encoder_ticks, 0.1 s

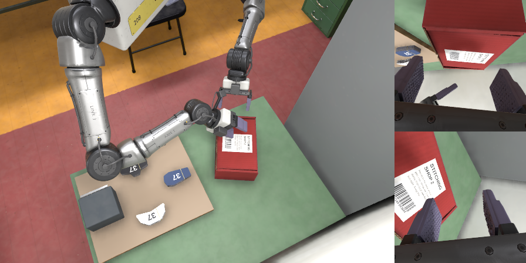R joints 28 41 -61 118 5 -55 -39, 491 -123 202, 74 32 -59, 54 23 81, 59. L joints 53 30 -88 109 43 -50 12, 433 -16 171, 24 -54 -80, 95 32 7, 94. Torso joints 543. Base. Camera 591 -613 1108, -22 41 -89, 88 47 0
2369,2516,1357,3391,2106,1426,1608,59,2646,2384,1050,3288,2534,1475,2183,94,543,0,0,2048

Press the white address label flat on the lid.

2361,2547,1354,3443,2088,1413,1631,94,2646,2384,1050,3288,2533,1475,2183,94,544,0,0,2048
